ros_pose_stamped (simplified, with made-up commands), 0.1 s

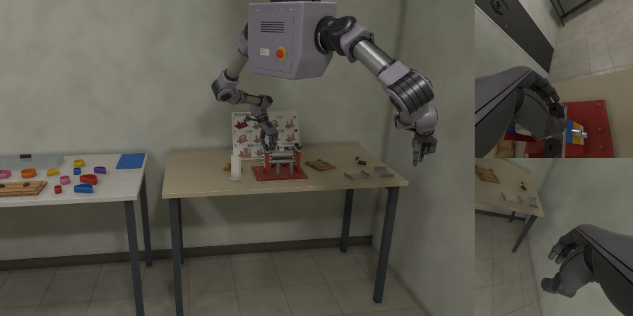R 321 -385 312, 0 0 -100, 94 34 0, 36, tips 15 21 125, 23 72 126, 5 72 125, -11 40 66, -27 38 59. L 273 411 165, 0 1 -100, 0 100 1, 33, tips 16 -23 124, 23 -72 126, 5 -71 126, -12 -42 59, -28 -39 53. Base. Camera -1059 -1082 822, 57 75 -34, 80 -60 0
right_pose: {position: {x: 0.3212, y: -0.3852, z: 0.3121}, orientation: {x: -0.575, y: -0.818, z: -0.001, w: 0.001}}
right_gripper: {position: 0.0357}
right_thumb: {thumb_x: 0.0151, thumb_y: 0.0214, thumb_z: 0.1247}
right_index: {index_x: 0.0227, index_y: 0.0718, index_z: 0.1255}
right_middle: {middle_x: 0.0050, middle_y: 0.0724, middle_z: 0.1252}
right_ring: {ring_x: -0.0113, ring_y: 0.0403, ring_z: 0.0657}
right_little: {little_x: -0.0271, little_y: 0.0379, little_z: 0.0592}
left_pose: {position: {x: 0.2732, y: 0.4114, z: 0.1647}, orientation: {x: 0.000, y: -1.000, z: -0.006, w: 0.000}}
left_gripper: {position: 0.0329}
left_thumb: {thumb_x: 0.0157, thumb_y: -0.0234, thumb_z: 0.1239}
left_index: {index_x: 0.0227, index_y: -0.0717, index_z: 0.1256}
left_middle: {middle_x: 0.0050, middle_y: -0.0709, middle_z: 0.1256}
left_ring: {ring_x: -0.0116, ring_y: -0.0415, ring_z: 0.0588}
left_little: {little_x: -0.0275, little_y: -0.0394, little_z: 0.0531}
base: {forward: 0.0000, left: 0.0000, turn_left: 0.000}

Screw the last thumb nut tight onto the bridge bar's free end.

right_pose: {position: {x: 0.3209, y: -0.3854, z: 0.3120}, orientation: {x: -0.575, y: -0.818, z: -0.001, w: 0.000}}
right_thumb: {thumb_x: 0.0152, thumb_y: 0.0214, thumb_z: 0.1247}
right_index: {index_x: 0.0228, index_y: 0.0718, index_z: 0.1255}
right_middle: {middle_x: 0.0050, middle_y: 0.0722, middle_z: 0.1251}
right_ring: {ring_x: -0.0115, ring_y: 0.0402, ring_z: 0.0658}
right_little: {little_x: -0.0272, little_y: 0.0378, little_z: 0.0593}
left_pose: {position: {x: 0.2719, y: 0.4100, z: 0.1655}, orientation: {x: 0.261, y: -0.965, z: -0.002, w: -0.002}}
left_gripper: {position: 0.0350}
left_thumb: {thumb_x: 0.0157, thumb_y: -0.0226, thumb_z: 0.1239}
left_index: {index_x: 0.0231, index_y: -0.0722, index_z: 0.1256}
left_middle: {middle_x: 0.0050, middle_y: -0.0715, middle_z: 0.1256}
left_ring: {ring_x: -0.0116, ring_y: -0.0400, ring_z: 0.0647}
left_little: {little_x: -0.0276, little_y: -0.0385, little_z: 0.0574}
